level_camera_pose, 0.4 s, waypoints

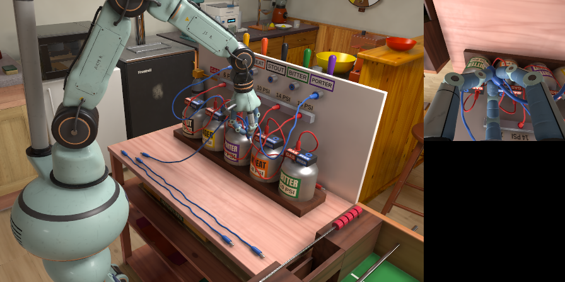R 132 526 1052, 17 98 6, -27 -2 96, 10, tips 0 -12 144, 13 4 145, -13 4 145. Base. Camera 844, 1 47 88, 100 -3 0
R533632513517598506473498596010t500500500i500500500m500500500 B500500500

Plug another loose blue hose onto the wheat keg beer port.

R549625535508593536488465593000t500508496i482495490m518494490
